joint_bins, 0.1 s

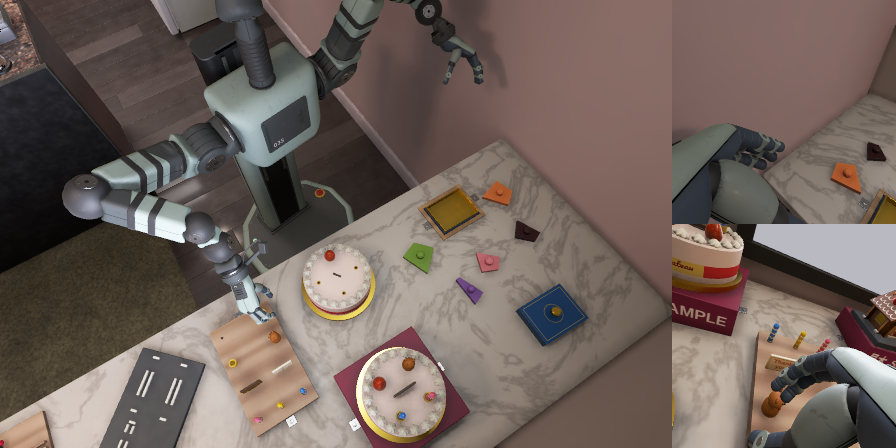R joints 169 63 10 135 48 21 6, 449 -320 129, 24 33 -91, 81 -58 0, 37, tips 13 15 104, 20 64 105, 5 64 105, -8 34 55. L joints 160 6 -91 133 -73 -7 24, 334 448 266, 59 -48 -65, -52 -84 15, 81, tips 13 10 103, 18 -89 104, 3 -89 105, -11 -90 102. Torso joints 676. Base. Camera 800 -333 1133, -37 25 -90, 64 77 -5

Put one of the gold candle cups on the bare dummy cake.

126 155 147 126 151 127 111 116 128 128 128 128 128 128 128 128 128 128 128 128 128 129 128 128 128 128 127 255 128 128 128 128 128 128 128 128 128 128 128 128 129 128 128 128
